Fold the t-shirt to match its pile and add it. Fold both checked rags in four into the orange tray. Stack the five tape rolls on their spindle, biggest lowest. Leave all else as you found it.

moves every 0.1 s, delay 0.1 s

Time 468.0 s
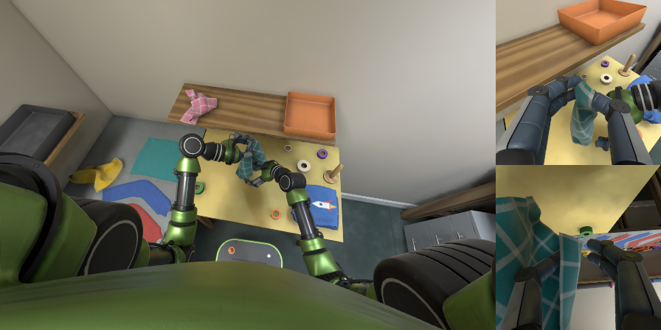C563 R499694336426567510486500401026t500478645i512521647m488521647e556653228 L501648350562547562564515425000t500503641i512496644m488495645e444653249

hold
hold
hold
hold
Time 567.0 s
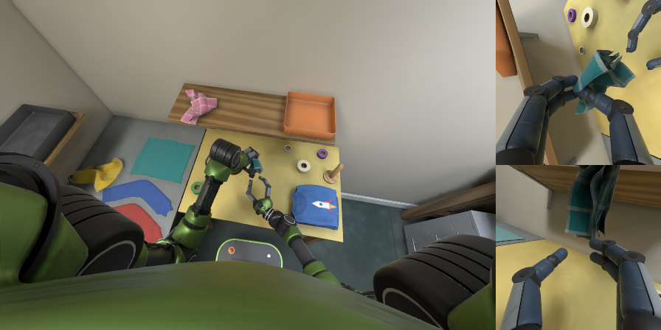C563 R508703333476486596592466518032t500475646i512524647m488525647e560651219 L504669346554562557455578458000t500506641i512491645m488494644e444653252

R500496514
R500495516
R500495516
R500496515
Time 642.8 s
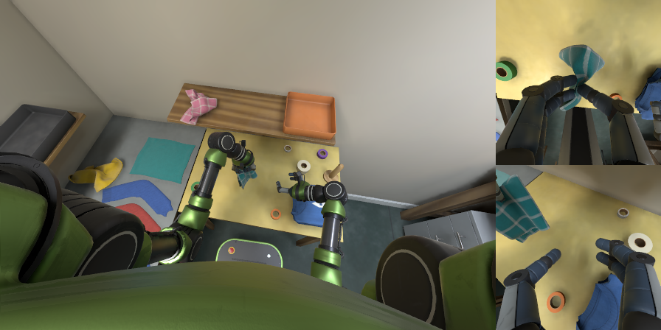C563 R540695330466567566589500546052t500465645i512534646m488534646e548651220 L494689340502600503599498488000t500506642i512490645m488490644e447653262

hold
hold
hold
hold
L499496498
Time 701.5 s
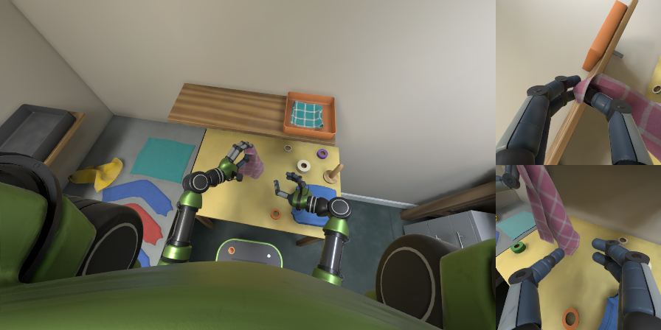C563 R535677324458541581589500545041t500470646i512528647m488529647e541647207 L499649346567479572538592491000t500504641i512495645m488496644e439648223

L500499500504498507500
L500499500506497510500
L499499500507496514500
L499498500509496516500
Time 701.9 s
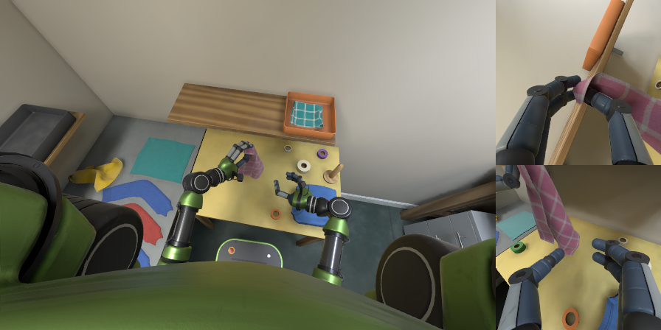C563 R534677324458541581589500546041t500470646i512528647m488529647e541647207 L499649346567481572531595496000t500504641i512495645m488496644e438648223

L499498500510495518500
L499498501510495518500
L499498501510494518500
L499498501510494518500
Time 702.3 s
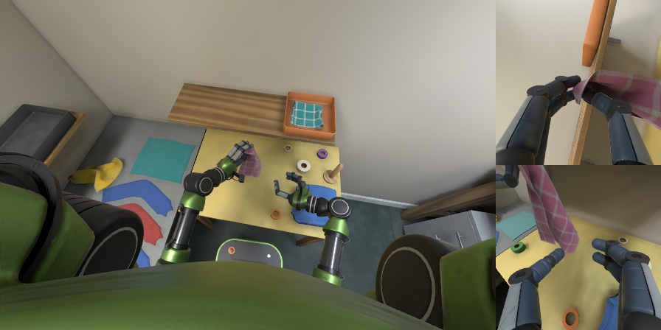C563 R534677324458541581589500546041t500470646i512528647m488529647e541647207 L499648347566487574509599509000t500504641i512495645m488496644e435648222

L499498500510495518500
L499498500510495519500
L499499501510495519500
L499498501510495518500
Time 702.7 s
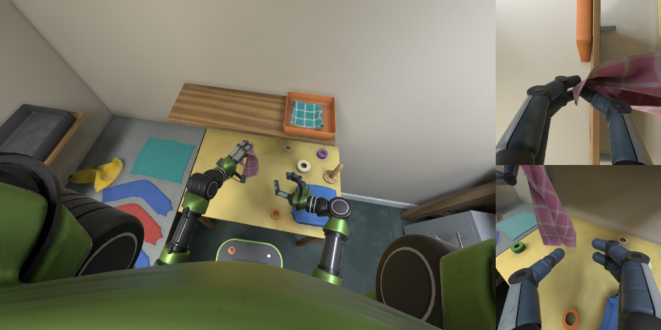C563 R535677324458541581589500546041t500470646i512528647m488529647e541647207 L498648347564492576488597520000t500504641i512495645m488496644e432647222

L499498501510495518500
L499498500510495518500
L499499500511495518500
L499499501511494518500
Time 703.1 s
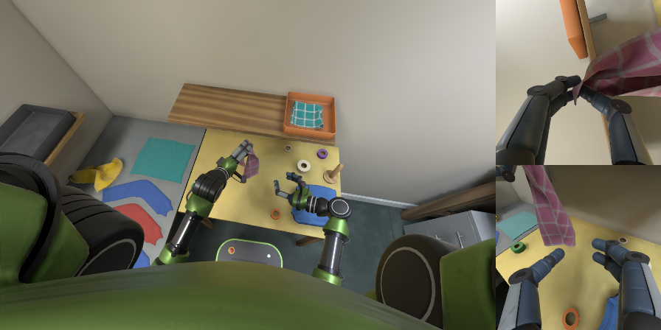C563 R535677324458541581589500546041t500470646i512528647m488529647e541647207 L498648348561495579470591529000t500504641i512495645m488496644e428647224

L499499501511494518500
L500498501510494519500
L500498501510495519500
L500498501510495519500
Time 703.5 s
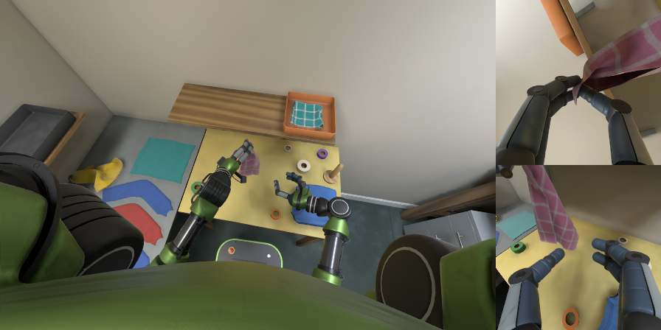C563 R535677324458541581589500546041t500470646i512528647m488529647e541647207 L498648348557498582451579536000t500504641i512495645m488496644e426648226

L499499501510495518500
L499498500510495518500m500512494
L499498500510495516500
L499498500509496514500
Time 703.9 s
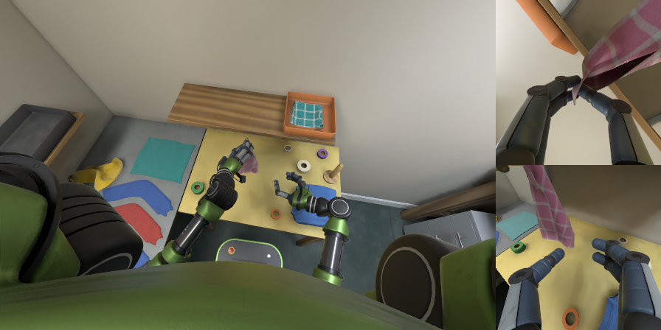C563 R535677324458541581589500545041t500470646i512528647m488529647e541647207 L497647349553500585434563541000t500504641i512495645m488496644e424648229

L500499500507497511500
L500499500505498508500
L500500500503498505500
hold
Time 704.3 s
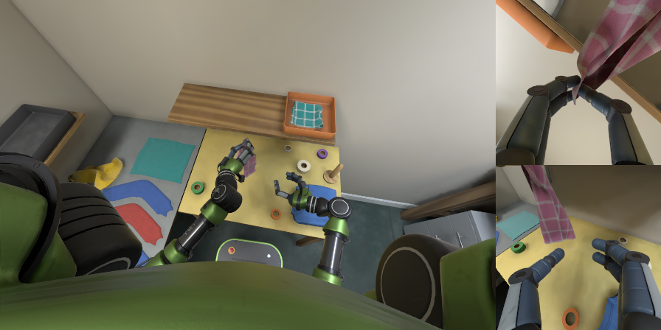C563 R535677324458541581589500545041t500470646i512528647m488529647e541647207 L497647349550500586426551543000t500504641i512495645m488496644e424648231

hold
hold
hold
L500499499
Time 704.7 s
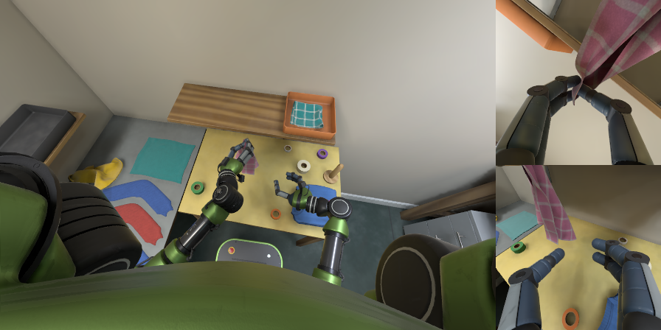C563 R535677324458541581589500545041t500470646i512528647m488529647e541647207 L497647349550499587425550543000t500504641i512495645m488496644e424648231

hold
hold
hold
hold
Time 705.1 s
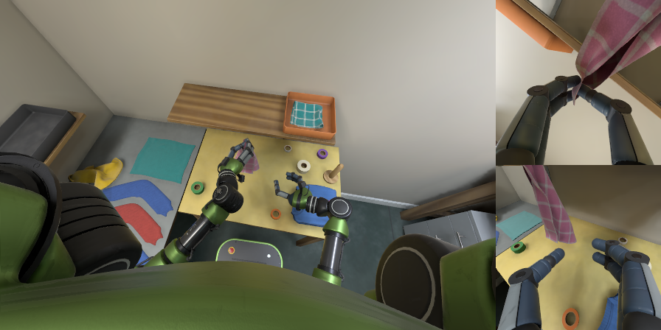C563 R535677324458541581589500545041t500470646i512528647m488529647e541647207 L497647349549499587425550543000t500504641i512495645m488496644e423648231

hold
hold
hold
hold
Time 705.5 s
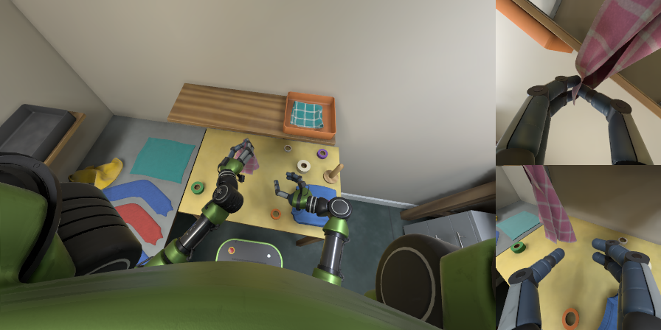C563 R535677324458541581589500545041t500470646i512528647m488529647e541647207 L497647349549499587425550543000t500504641i512495645m488496644e423648231

hold
hold
hold
hold
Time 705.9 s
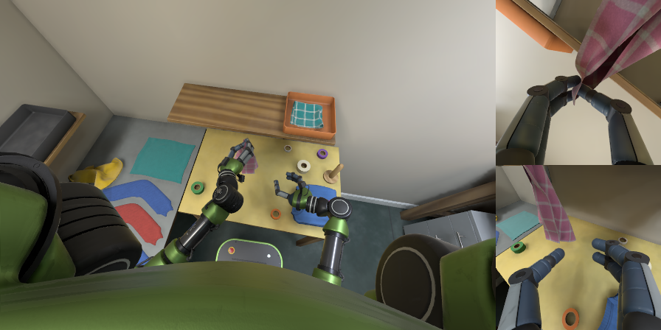C563 R535677324458541581589500545041t500470646i512528647m488529647e541647207 L497647349549499587425550543000t500504641i512495645m488496644e423648231

hold
hold
hold
hold
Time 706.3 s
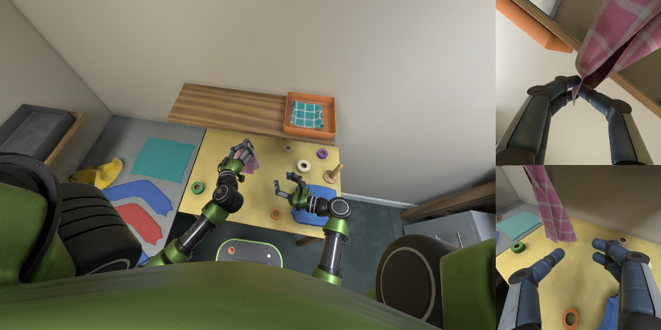C563 R535677324458541581589500545041t500470646i512528647m488529647e541647207 L497647349549499587425550543000t500504641i512495645m488496644e423648231

hold
hold
hold
R499502501501499500500t500501500m500499500
R498505503502497501500i500499500
